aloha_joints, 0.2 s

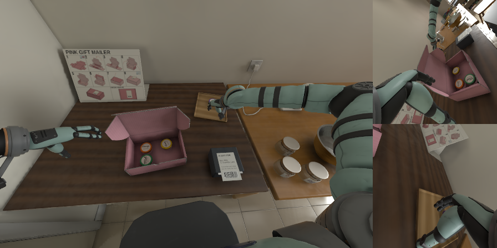R joints 82 69 -92 99 68 -45 51, 575 -268 85, 3 -18 -98, 91 42 -5, 75, tips 13 -5 104, 17 83 105, 3 83 106. L joints 8 85 7 135 111 -59 -2, 389 248 232, 20 -8 -98, -48 86 -17, 81, tips 13 10 103, 17 -87 105, 3 -90 105. Torso joints 216. Base. Head -11 43. Camera 155 -15 581, 59 -14 -79, -19 -98 3
[0.133, 1.485, 0.124, 2.358, 1.930, -1.022, -0.027, 1.00, 0.013, 0.010, 0.103, 0.017, -0.087, 0.105, 0.003, -0.090, 0.105, 1.430, 1.211, -1.606, 1.719, 1.186, -0.782, 0.894, 0.93, 0.013, -0.005, 0.104, 0.017, 0.083, 0.105, 0.003, 0.083, 0.106, 0.216, 0.000, 0.000, 0.000, -0.190, 0.758]

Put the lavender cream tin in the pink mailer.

[0.132, 1.485, 0.124, 2.358, 1.930, -1.022, -0.028, 1.00, 0.013, 0.010, 0.103, 0.017, -0.089, 0.105, 0.003, -0.089, 0.105, 1.432, 1.112, -1.591, 1.497, 1.245, -0.776, 0.891, 0.93, 0.013, -0.005, 0.104, 0.017, 0.083, 0.105, 0.003, 0.083, 0.106, 0.216, 0.000, 0.000, 0.000, -0.188, 0.758]
